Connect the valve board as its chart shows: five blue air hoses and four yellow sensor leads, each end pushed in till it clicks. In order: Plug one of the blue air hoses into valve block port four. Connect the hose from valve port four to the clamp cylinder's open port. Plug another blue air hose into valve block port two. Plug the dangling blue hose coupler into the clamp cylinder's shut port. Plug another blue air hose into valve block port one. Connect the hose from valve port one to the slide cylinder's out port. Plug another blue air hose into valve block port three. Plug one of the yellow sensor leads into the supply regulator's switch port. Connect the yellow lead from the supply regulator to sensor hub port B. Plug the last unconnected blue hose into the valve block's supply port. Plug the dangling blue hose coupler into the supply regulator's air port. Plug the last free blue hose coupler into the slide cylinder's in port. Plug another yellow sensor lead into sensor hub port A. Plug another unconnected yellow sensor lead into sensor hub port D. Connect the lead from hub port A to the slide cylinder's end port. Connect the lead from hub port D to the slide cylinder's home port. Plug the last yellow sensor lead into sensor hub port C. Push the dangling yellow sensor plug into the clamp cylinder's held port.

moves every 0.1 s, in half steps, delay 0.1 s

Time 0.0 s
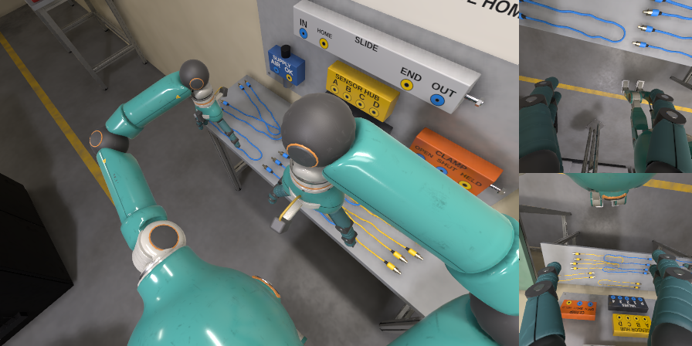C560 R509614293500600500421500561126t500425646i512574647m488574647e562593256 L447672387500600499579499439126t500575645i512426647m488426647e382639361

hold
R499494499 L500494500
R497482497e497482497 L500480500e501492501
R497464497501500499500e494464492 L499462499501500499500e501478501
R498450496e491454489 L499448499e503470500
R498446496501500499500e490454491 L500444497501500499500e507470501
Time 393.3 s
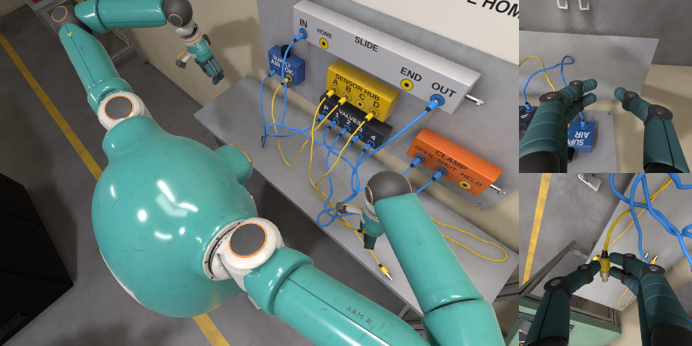C560 R545673305506600501520498598009t500485645i512513646m488512646e545599232 L442655434509599508432500573025t500522645i512480646m488479646e362597430

R482472508499484501500
R483474509500484503500
R484472512499482501500e509502508
R481468515500480500500e513514512
R477466517500478500500e518522516
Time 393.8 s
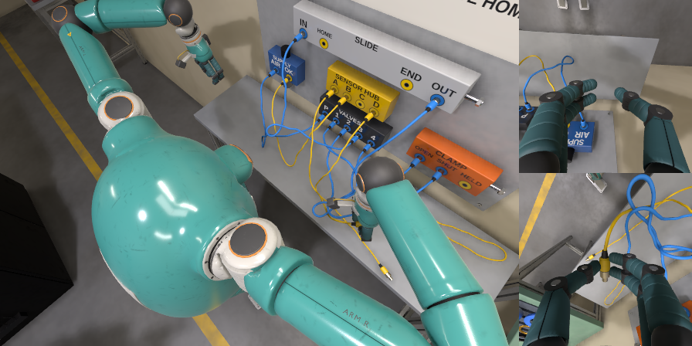C560 R541665308505600501504499600009t500485645i512513646m488512646e547599234 L442655434509599508432500573025t500522645i512480646m488479646e362597430

R471462523500474500500e524520524
R468456533500470500500e533518544
R465450541500466500500
R461452546500464500500
R461456546500462500500
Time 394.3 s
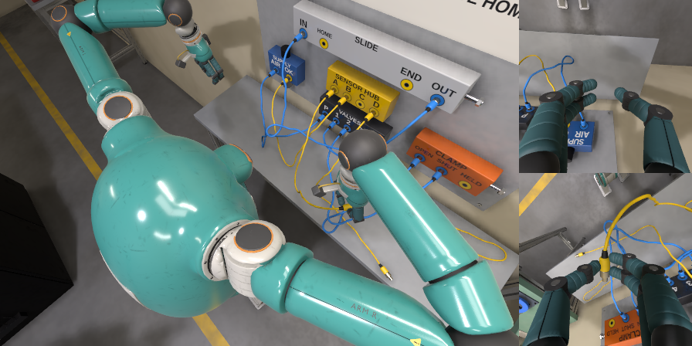C560 R532653317505600502474499597009t500485645i512513646m488512646e556604247 L442655434509599508432500573025t500522645i512480646m488479646e362597430

R461456546500462500500m500483492
R463454547500464500500
R463454547499464499500
R463454547499464499500
R461452551500464500500e501472585
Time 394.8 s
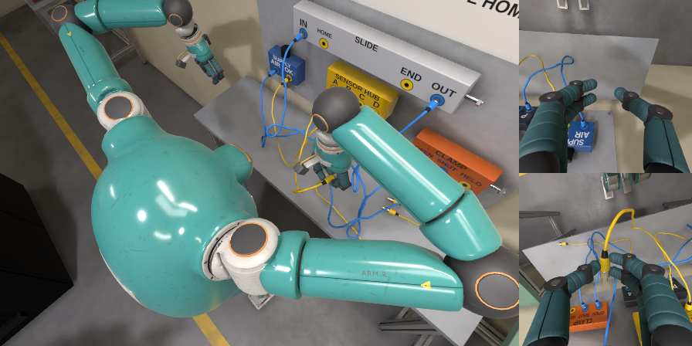C560 R521641329506600503443501582009t500485645i512513646m488512646e562603271 L442655434509599508431500573025t500522645i512480646m488479646e362597430

R469448558500470500500e492456574
R485446564500480500500e484448562
R509446568500488500500e481448542
R538458562e484462521
R562470554e492478506
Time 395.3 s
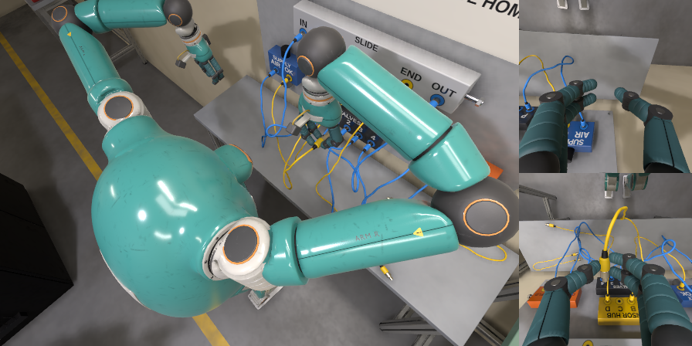C560 R521627346505600504429501571009t500485645i512513646m488512646e559591285 L442655434509599508432500573025t500522645i512480646m488479646e362597430

R577480546e494484497
R584486539e499496499
R585484537e494488500
R585490537e496492507
R584488539e498500517
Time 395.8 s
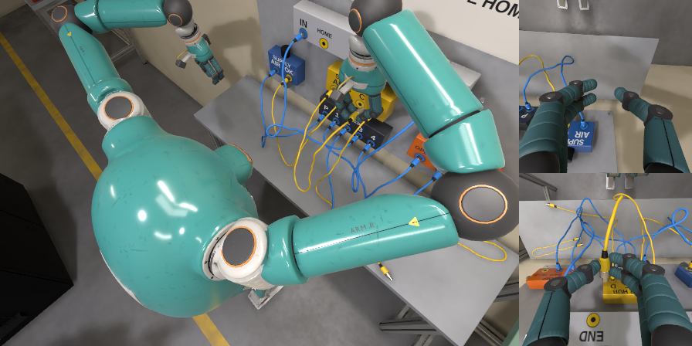C560 R543623357504600504430500571009t500485645i512513646m488512646e558588286 L442655434509599508432500573025t500522645i512480646m488479646e362597430

R583492540e498506526
R577498540e497506533
R565506538
R545510530
R526508521
